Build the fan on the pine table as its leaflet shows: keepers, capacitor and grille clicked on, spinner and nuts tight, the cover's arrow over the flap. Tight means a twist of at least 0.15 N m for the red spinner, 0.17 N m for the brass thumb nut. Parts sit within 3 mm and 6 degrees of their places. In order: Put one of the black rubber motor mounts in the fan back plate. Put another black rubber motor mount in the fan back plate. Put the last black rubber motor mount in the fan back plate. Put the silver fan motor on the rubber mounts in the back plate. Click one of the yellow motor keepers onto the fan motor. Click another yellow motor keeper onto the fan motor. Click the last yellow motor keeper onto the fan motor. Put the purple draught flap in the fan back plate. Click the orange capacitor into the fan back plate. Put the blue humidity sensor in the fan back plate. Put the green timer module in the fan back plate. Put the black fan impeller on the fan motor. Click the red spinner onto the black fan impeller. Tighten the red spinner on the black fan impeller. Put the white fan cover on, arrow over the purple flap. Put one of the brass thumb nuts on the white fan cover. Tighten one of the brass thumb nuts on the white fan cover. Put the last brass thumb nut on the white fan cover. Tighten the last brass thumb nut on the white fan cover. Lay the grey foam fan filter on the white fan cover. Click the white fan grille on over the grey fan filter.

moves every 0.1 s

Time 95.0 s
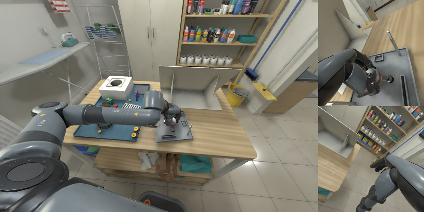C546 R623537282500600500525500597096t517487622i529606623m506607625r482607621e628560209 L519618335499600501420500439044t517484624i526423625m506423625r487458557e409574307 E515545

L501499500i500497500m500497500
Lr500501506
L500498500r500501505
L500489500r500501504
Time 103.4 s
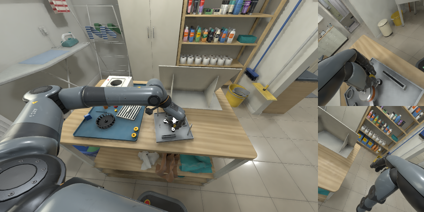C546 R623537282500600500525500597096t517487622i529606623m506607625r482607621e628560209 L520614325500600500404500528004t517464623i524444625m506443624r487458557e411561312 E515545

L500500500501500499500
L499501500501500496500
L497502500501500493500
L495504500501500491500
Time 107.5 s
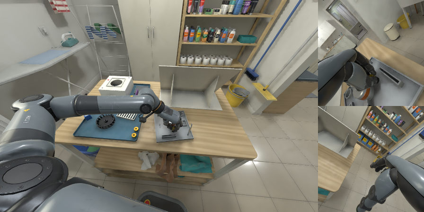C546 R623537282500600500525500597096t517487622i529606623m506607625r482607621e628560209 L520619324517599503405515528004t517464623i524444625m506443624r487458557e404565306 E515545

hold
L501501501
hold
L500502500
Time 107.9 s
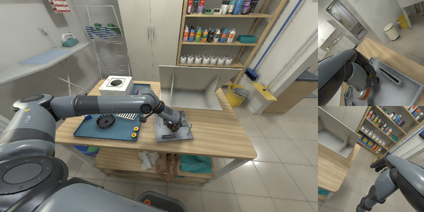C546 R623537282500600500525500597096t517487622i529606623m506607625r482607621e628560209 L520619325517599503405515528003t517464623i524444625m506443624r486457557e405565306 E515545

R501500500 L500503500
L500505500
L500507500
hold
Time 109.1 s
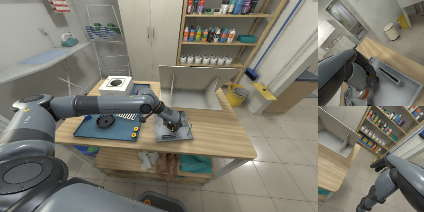C546 R623537282500600500525500597096t517487622i529606623m506607625r482607621e628560209 L519620324517599503405515528003t517463623i524445625m506442625r486457557e404565306 E515545

R500500500 L500498500
hold
hold
L501499500
Lt501482493i499510496m500510495
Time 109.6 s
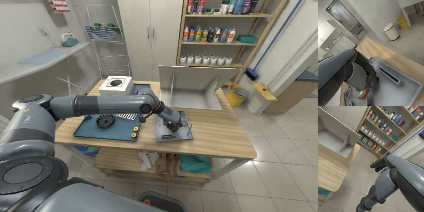C546 R623537282500600500525500597096t517487622i529606623m506607625r482607621e628559209 L519620324517599503405515528003t517463623i524445625m506442625r486457557e404565306 E515545

L501500500t500494498i500503499m500503498
Lt500501500i500499500m500499500
Lt500501500i500499500
Lt500501500i500499500m500498500
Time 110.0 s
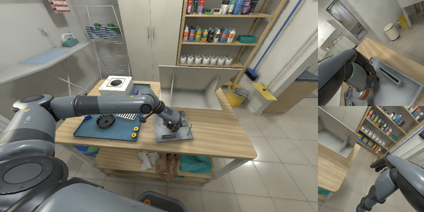C546 R623537282500600500525500597096t517487622i529606623m506607625r482607621e628560209 L519620325517599503405515528008t517466623i524443625m506440625r486457557e404565306 E515545

L500500500t500501500i500498500m500498500
Lt500505500i501493500m500494500r500501501
Lt500507500i501490500m500493500r500501505
Li501493500m500496500r500503507
Lt500502500i500498500m500499500r500502507
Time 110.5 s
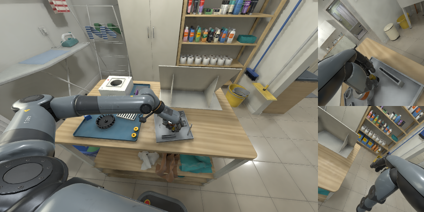C546 R623537282500600500525500597096t517487622i529606623m506607625r482607621e628560209 L519620325517599503405515528022t517472623i525434625m506434625r487459561e404565306 E515545

L500498500r500501505
L500488500r500500503
L499477500t500498500i500502499m500502499r500500502
L496470503499497501500t500496499i500503499m500503499
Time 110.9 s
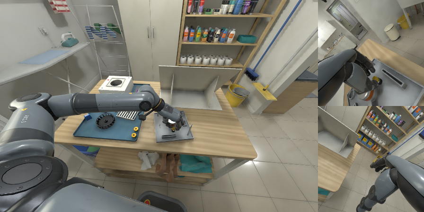C546 R623537282500600500525500597096t517487622i529606623m506607625r482607621e628560209 L519614325517598503405515528020t517472623i525435625m506434625r487460566e404563306 E515545

L493468507498493501500t500499500i500501500m500502500e495479498
L488473511497488502500t500496499i500502499m500502499
L483481514497484502500t501491498i500504499m500504499r500500497
L479487516497482501500t500501500i500499500m500500501r500500501
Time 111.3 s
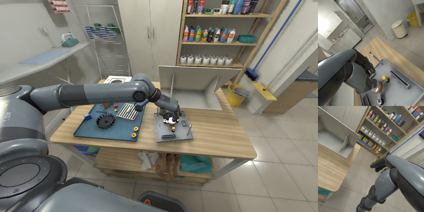C546 R623537282500600500525500597096t517487622i529606623m506607625r482607621e628560209 L515604328514599502402514514015t517469623i525437624m506437624r487460567e399555303 E515545

L478490516497482501500t500499500i500500501m500501500r500499500
L478493515498482501500t500506502i500497501m500498501r500500502
L478494515498482501500t500503501
L477495515498482501500i500499500
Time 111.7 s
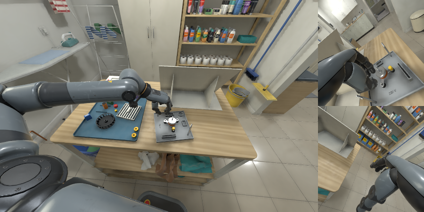C546 R623537282500600500525500597096t517487622i529606623m506607625r482607621e628560209 L504600336512599502402512482016t517469623i525437625m506437625r487460567e393549296 E515545

L476496515498482501500
L476496514498482501500
L475497513498482501500
L475498513498482501500
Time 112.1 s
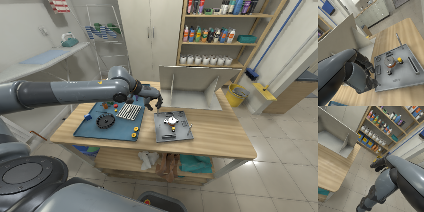C546 R623537282500600500525500597096t517487622i529606623m506607625r482607621e628560209 L494598343510599502411510456017t517470623i525436625m506437625r487460567e388543288 E515545

L475498513498482500500
L474498512498482501500
L473498511498482501500
L473499511498482501500
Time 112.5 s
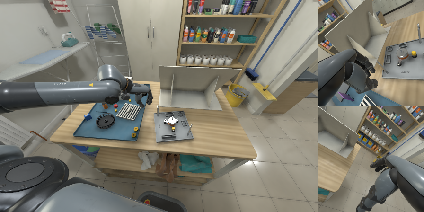C546 R623537282500600500525500597096t517487622i529606623m506607625r482607621e628560209 L484597347509600501424508435017t517470623i525436625m506437625r487460567e385537281 E515545

L473500511499482501500
L473499510499482501500
L473500509498482501500
L473500509499482501500
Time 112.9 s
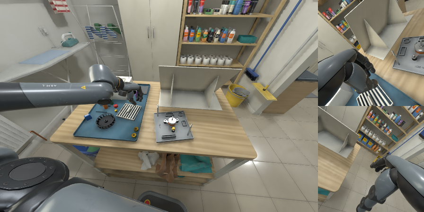C546 R623537282500600500525500597096t517487622i529606623m506607625r482607621e628560209 L470597352508600501448505415017t517470623i525436625m506437625r487460567e384532274 E515545

L473501509499482501500
L473501508499482501500
L473501508499482501500
L473502507499482501500
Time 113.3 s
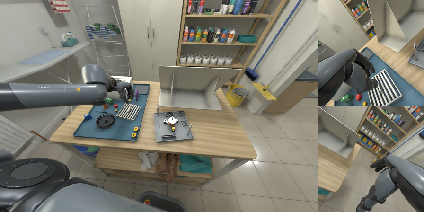C546 R623537282500600500525500597096t517487622i529606623m506607625r482607621e628560209 L458597356507600501473503404017t517470623i525436625m506437625r487460567e384529270 E515545

L473504506499482502500
L473504505499482502500
L473505504499482501500
L473507503499482501500
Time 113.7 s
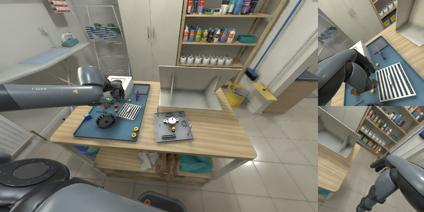C546 R623537282500600500525500597096t517487622i529606623m506607625r482607621e628560209 L448599358505600501497501400017t517470623i525436625m506437625r487460567e384527268 E515545

L474509503499482502500
L476513502499483502500
L479517501499485502500
L486519501500490502500
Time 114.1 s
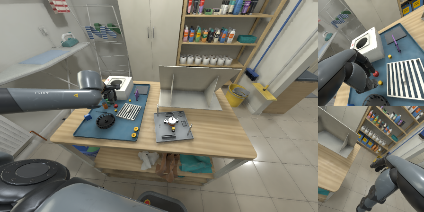C546 R623537282500600500525500597096t517487622i529606623m506607625r482607621e628560209 L435605359502600500526500403017t517470623i525436625m506437625r487460567e384528268 E515545

L493518500500495502500
L497511500500498501500
L499504500
R500500499
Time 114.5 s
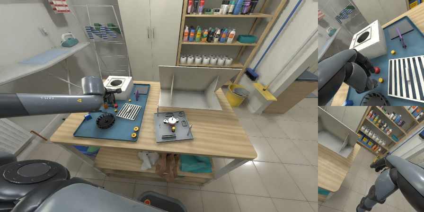C546 R623537282500600500525500597096t517487622i529606623m506607625r482607621e628560209 L433610359500600500530500405017t517470623i525436625m506437625r487460567e384530270 E515545

hold
L500501500
L500508502
L500516504
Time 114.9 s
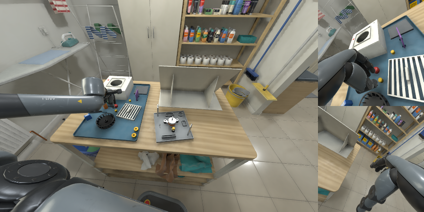C546 R623537282500600500525500597096t517487622i529606623m506607625r482607621e628560209 L433611359500600500530500405017t517470623i525436625m506437625r487460567e383532271 E515545

L500521504
L500522503
L500520501
R500500500 L499516500
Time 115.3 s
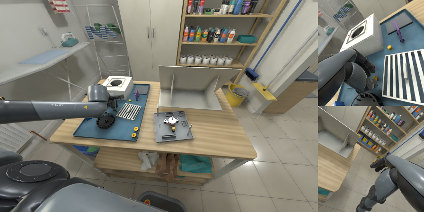C546 R623537282500600500525500597096t517487622i529606623m506607625r482607621e628560209 L433620361500600500530500405017t517470623i525436625m506437625r487460567e383538274 E515545

L499513499500499500500
L500510500
hold
L500501500
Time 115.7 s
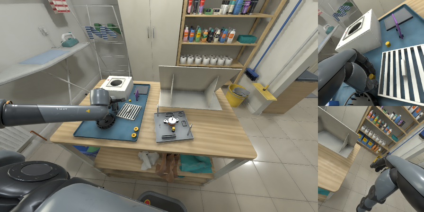C546 R623537282500600500525500597096t517487622i529606623m506607625r482607621e628560209 L433625361500600500531500405017t517470623i525436625m506437625r487460567e383540276 E515545

hold
Lt500495500i500505500m500505500
hold
Lt500495500i500505500m500505500
Lt500495500i500505500m500506500
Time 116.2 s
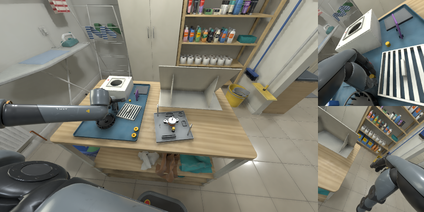C546 R623537282500600500525500597096t517487622i529606623m506607625r482607621e628560209 L433625361500600500531500405009t517467624i525440625m506441625r487460567e383540276 E515545

Lt500499500i500501500m500501500
Lt501490496i500505498m500505497r500500498
Lt502480492i499509496m500508495r500500497
Lt503474489i499512495m500512494
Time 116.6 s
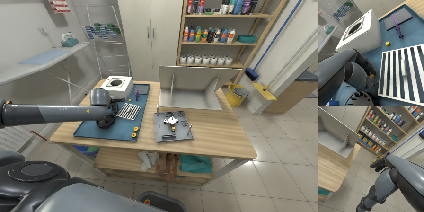C546 R623537282500600500525500597096t517487622i529606623m506607625r482607621e628560209 L433625361500600500531500405006t517465623i525442625m506443625r487460566e383540276 E515545

Lt503477490i499512495r500500497
Li499513495r500500497
Lt502478491m500512494r500500497
Lr500500497
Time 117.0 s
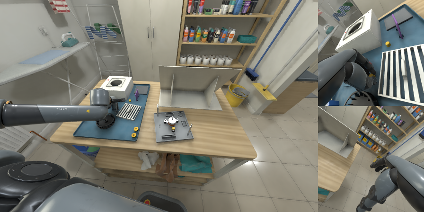C546 R623537282500600500525500597096t517487622i529606623m506607625r482607621e628560209 L433625361500600500531500405004t518462622i524442624m506443625r487460562e383540276 E515545

hold
L500495500r500500497
L501485500
L508478501500502500500
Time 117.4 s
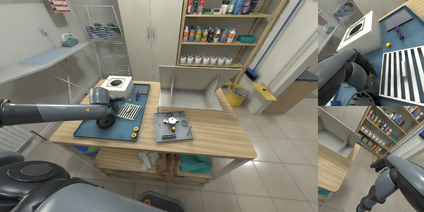C546 R623537282500600500525500597096t517487622i529606623m506607625r482607621e628560209 L434622361500600500531500405004t517463622i524442624m506443624r487460559e383539275 E515545

L521477502500506501500t502479491r500499499
L533478502500509501500
L541477502500511500500e505507515
L545476499500512500500r500499499
